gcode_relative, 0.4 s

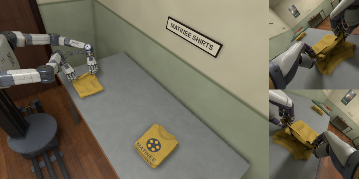R 501 92 75, 20 -10 -97, 60 -77 20, 4, tips 16 40 122, 21 58 125, 4 59 124, -13 55 122, -27 57 109. L 632 158 76, 1 -34 -94, -22 92 -34, 3, tips 16 -41 122, 21 -59 125, 4 -59 125, -13 -55 122, -28 -57 110. Base. Camera 785 -989 1026, 15 69 -71, 99 -14 8

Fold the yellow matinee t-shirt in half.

T1 G91 G1 X2.5 Y-4.8 Z11.2 A0.0 B0.0 C0.0 S0.0
T2 G91 G1 X2.7 Y-5.7 Z11.1 A0.7 B0.2 C0.0 S0.0
